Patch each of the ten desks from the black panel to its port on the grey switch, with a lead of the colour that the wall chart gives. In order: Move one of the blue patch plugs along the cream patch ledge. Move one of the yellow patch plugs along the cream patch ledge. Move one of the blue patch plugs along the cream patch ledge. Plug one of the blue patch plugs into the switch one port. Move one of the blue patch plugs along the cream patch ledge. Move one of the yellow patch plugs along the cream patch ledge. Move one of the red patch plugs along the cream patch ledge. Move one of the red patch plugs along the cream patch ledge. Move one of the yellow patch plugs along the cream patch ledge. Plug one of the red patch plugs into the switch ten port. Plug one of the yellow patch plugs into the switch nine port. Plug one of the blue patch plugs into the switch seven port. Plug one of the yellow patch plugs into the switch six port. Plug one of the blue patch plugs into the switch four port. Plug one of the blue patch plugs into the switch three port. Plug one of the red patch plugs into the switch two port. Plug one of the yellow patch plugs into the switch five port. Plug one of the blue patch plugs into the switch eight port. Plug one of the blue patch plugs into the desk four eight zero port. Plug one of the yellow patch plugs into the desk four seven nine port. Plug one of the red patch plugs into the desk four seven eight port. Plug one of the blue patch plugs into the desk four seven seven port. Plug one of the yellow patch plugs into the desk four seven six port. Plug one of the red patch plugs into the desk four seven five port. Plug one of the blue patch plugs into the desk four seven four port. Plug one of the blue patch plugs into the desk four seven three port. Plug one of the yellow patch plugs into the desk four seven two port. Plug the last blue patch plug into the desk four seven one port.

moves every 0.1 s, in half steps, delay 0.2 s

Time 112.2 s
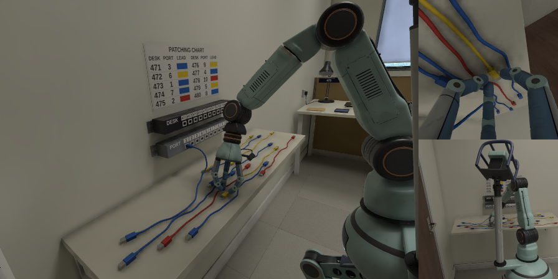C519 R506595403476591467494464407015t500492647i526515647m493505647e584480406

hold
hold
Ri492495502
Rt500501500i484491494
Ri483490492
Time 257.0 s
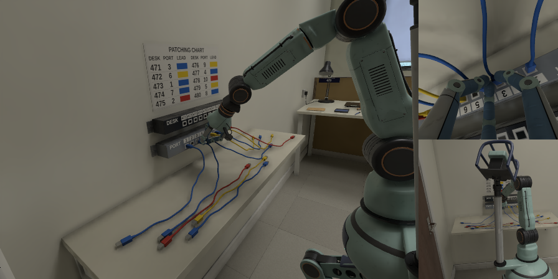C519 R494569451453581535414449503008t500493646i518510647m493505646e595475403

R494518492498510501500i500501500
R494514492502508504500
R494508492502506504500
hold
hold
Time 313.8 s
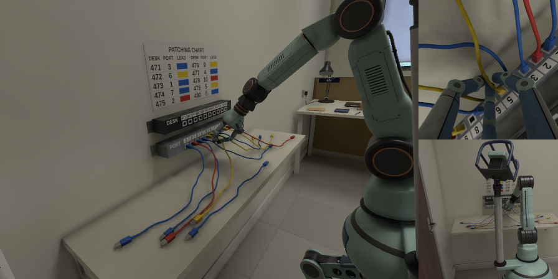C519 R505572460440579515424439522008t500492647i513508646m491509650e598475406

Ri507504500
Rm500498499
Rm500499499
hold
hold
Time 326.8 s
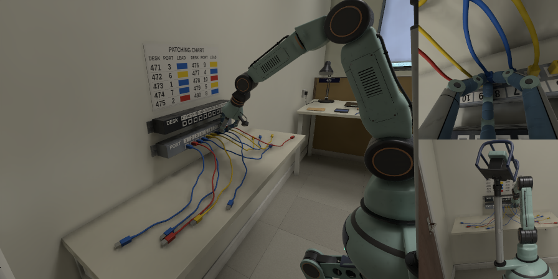C519 R513568486465584542406467487009t500490648i517507643m492504646e595477409

Rt500506495m506498500
Rt500509494m507499499
Rt500512493m508500497
R502502499t500515493m508502495
hold
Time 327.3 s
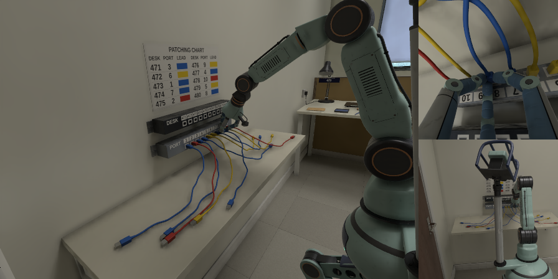C519 R513568486464583542407467487009t500489647i516508643m492503648e595477409

hold
hold
hold
hold
R497500499499500503500
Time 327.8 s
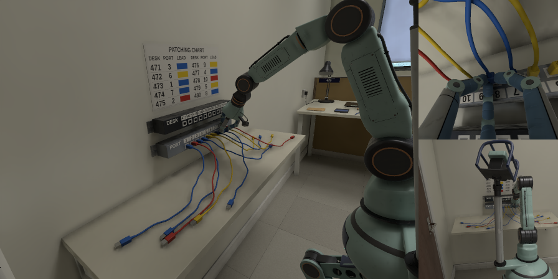C519 R513568485465584542407467487008t500492647i516510643m492504647e595477409

R494500501497500508500
R493502503495500513500
R494502505492500517500
R492502506491500515500
R491502509493500514500
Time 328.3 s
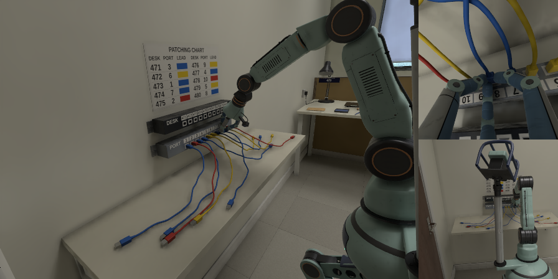C519 R513568486460583540408462488008t500491647i516509643m492503647e596476409

hold
hold
R495500502
R497500499502500499500
hold
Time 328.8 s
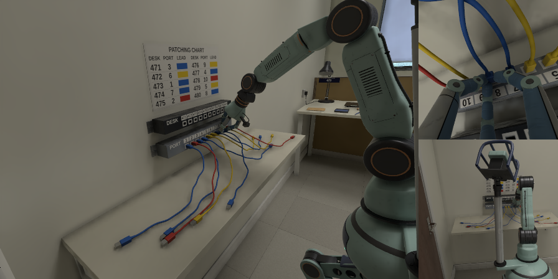C519 R513568486453581536412453490008t500491647i517508643m492503646e596476410

hold
hold
Rt500501500i508504499m502502500
Ri508505498m503503500
Rt500502500i508505498m504503501
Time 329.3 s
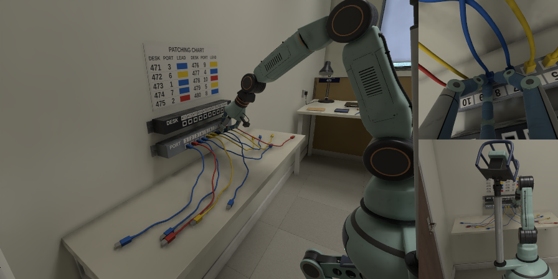C519 R513568486454581536412454490008t500492647i517509644m492503646e597476409

Ri510506500m504503501
Rt500503499i509505503m505503500
Rt500501499i505503504m505503498
Ri498498503m504503497
Ri493495502m503504497
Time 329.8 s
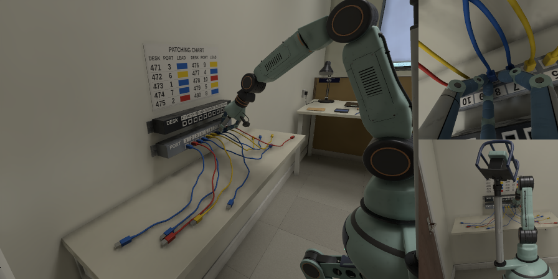C519 R513568486453581536412454490013t500492647i524513641m493504648e597476409

R497504499i493495502m502503497
Ri493494502m504503497
Ri496496501
Ri499497500m503499500
Ri503499497m499497502
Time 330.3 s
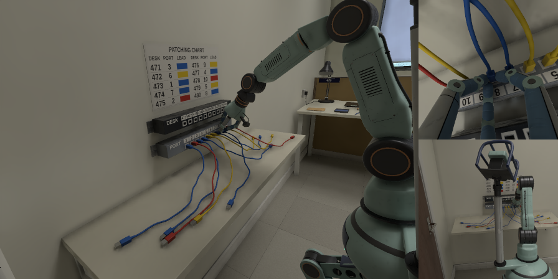C519 R513568486453581536412454490010t500492647i519510645m493506645e597476409

Rt500502499i508503498m497497503
Rt500503499i508504498m494495504
Rt500504498i509504498m496496503
hold
Rt500499500i498498503m504502497
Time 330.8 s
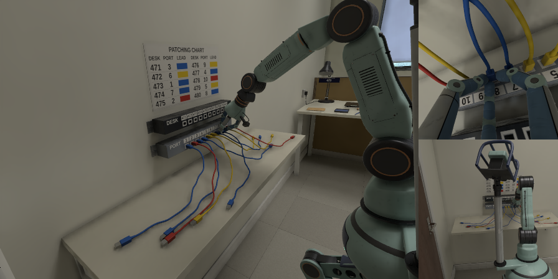C519 R513567486453580536412454490012t500492647i522511643m494505647e597476409

Rt500499500i493495502
Ri493495502
Ri493495502m506501496
Ri496497502m509501494
Rt500501501i499498502m512501493
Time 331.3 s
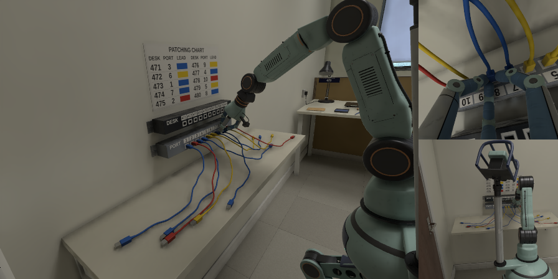C519 R513568486453581536412454490011t500491646i520509643m492506647e597476409

Rt500503500i502500499m510499494
Rt500504499i505502497m501499500
Rt500505498i508504498m495499504
hold
Rt500499499i501501502m487498507
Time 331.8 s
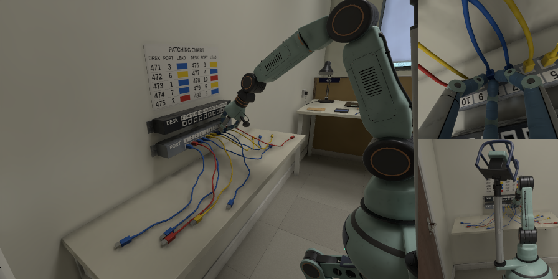C519 R513568486453581536412454490009t500492647i520510644m504507640e597476409

Rm483496507
Rt500498498i498499503m480495507
Ri499499503m486497504
Rt500501500i500499503m499500501
Rt500502501i501500501m510503498
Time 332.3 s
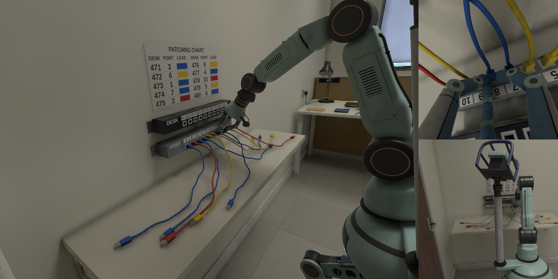C519 R513568486453581536412454490014t500491646i520510644m487503648e597476409

Rt500503502i502500499
Rt500504502i503501497
Ri505501497
Rt500503499i505501497m503500499
Rt500502497i505500499
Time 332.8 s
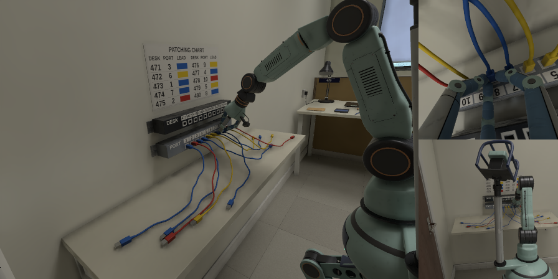C519 R513568486453581536412454490010t500492648i520510644m492505648e597476409

Rt500500495i503500502
Rt500497495i500499503
Rt500498497i495497503
Rt500499501i493497502
Rt500500503i493498502
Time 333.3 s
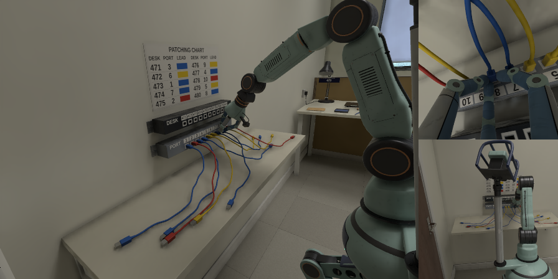C519 R513568486453581536412454490011t500492644i522510642m492505648e597476409

Rt500502504i495500502
Rt500504503i497501500
R504502500t500504503i499502498
R511498495496502502500t500504500i504504497
R519500489491506504500t500503497i507503497
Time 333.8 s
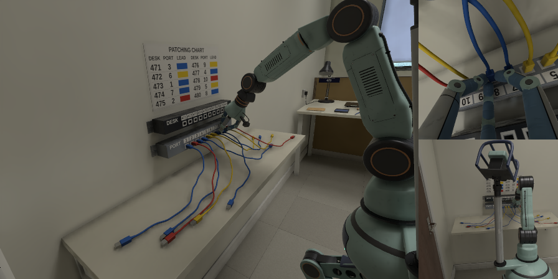C519 R513568485453581536412454490010t500492649i519510646m492506648e597476409

R524504485485508507500t500496497i508501497
R520508486481508506500t500498497i501498501m502499499
R516514491478508505500i497498503
R507516497476508504500t500501500i494498503
R502516499474506505500i496499502
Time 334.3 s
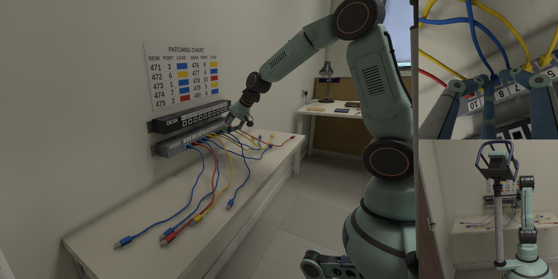C519 R517568483452582530414450499014t500492646i525513642m494505647e599475407

R497514497483508506500
R495514494494510507500i499500501
R494512492501510506500
R497508493502506504500
R496506495503504501500
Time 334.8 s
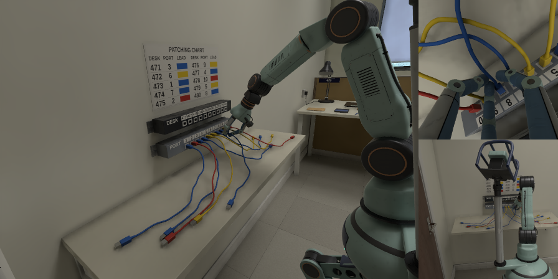C519 R518573481449584520417446515010t500492647i520511646m494506647e598476410

hold
R499504498500500500500
R500504500
hold
hold
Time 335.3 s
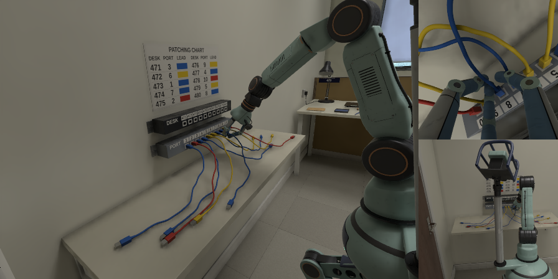C519 R517573480448582523419444517008t500492647i517511646m494506647e598476410

Ri495496501
Ri488492496
Ri487492495
Ri486491493
Ri489493495
hold
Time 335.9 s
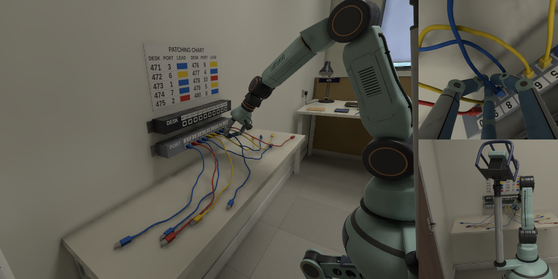C519 R517574480448582523419444517001t500492647i508506644m494506647e598476410

Ri493496496
Rm503500499
hold
hold
hold
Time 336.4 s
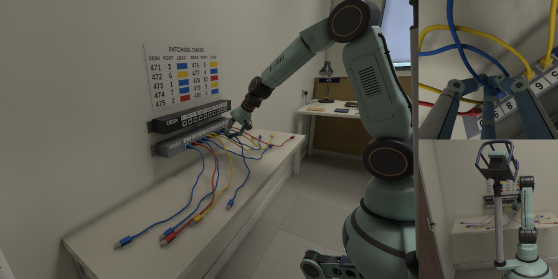C519 R517574480448582523419444517000t500491647i504502643m492505648e598476410

hold
hold
hold
hold
hold
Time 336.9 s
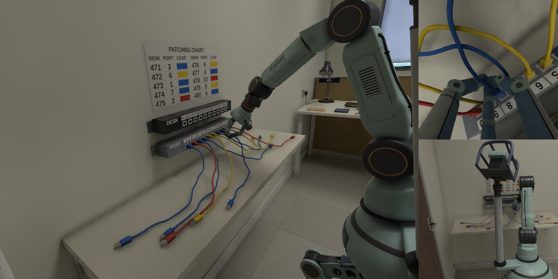C519 R517574480448582523419444517000t500491647i504502643m492505648e598476410

R496494500
R494488501
R494488501501502502500
R494492501t500501499
R494494501
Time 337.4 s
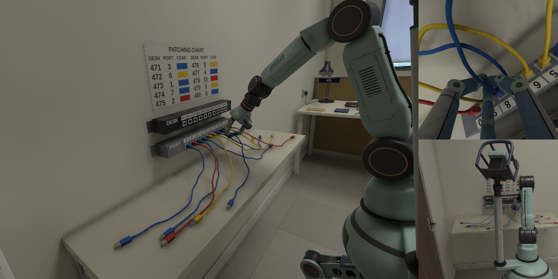C519 R517573480448583523419444517000t500491647i505502643m493503647e598476410

R495494502t500502499
hold
hold
hold
hold
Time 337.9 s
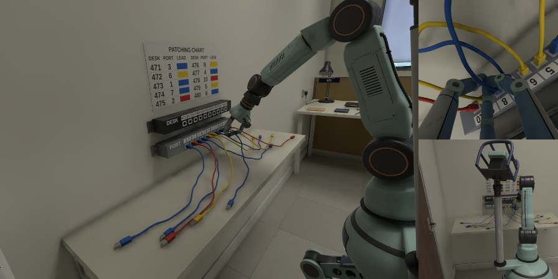C519 R516571480448582523419444518000t500490647i504501642m493501647e598476409

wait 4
R496496502
R496492502
hold
hold
R495496504
R494496507
R493496508
